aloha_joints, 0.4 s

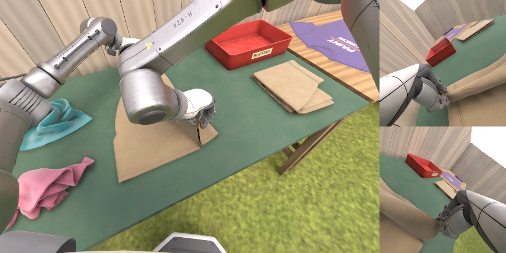R joints 117 17 -100 106 -95 99 -29, 471 17 144, 14 -14 -98, 71 -67 20, 0, tips 16 38 134, 25 53 135, 7 54 136, -11 51 132. L joints 56 47 -37 71 87 -58 -28, 811 273 83, 12 -15 -98, -64 74 -19, 2, tips 16 -35 135, 25 -53 135, 5 -55 136, -11 -52 132. Torso joints 648. Base. Head 6 52. Camera 132 10 540, 61 6 -79, 10 -100 0
[0.981, 0.818, -0.644, 1.245, 1.514, -1.014, -0.491, 0.02, 0.016, -0.035, 0.135, 0.025, -0.053, 0.135, 0.005, -0.055, 0.136, -0.011, -0.052, 0.132, 2.047, 0.298, -1.751, 1.857, -1.655, 1.727, -0.498, 0.00, 0.016, 0.038, 0.134, 0.025, 0.053, 0.135, 0.007, 0.054, 0.136, -0.011, 0.051, 0.132, 0.648, 0.000, 0.000, 0.000, 0.099, 0.900]

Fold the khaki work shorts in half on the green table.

[1.026, 0.757, -0.664, 1.182, 1.486, -1.006, -0.483, 0.00, 0.021, -0.071, 0.119, 0.020, -0.034, 0.126, 0.005, -0.043, 0.130, -0.011, -0.051, 0.132, 2.048, 0.297, -1.750, 1.857, -1.655, 1.727, -0.498, 0.00, 0.020, 0.070, 0.120, 0.020, 0.034, 0.126, 0.006, 0.043, 0.130, -0.011, 0.051, 0.132, 0.648, -0.015, 0.024, 0.000, 0.098, 0.900]
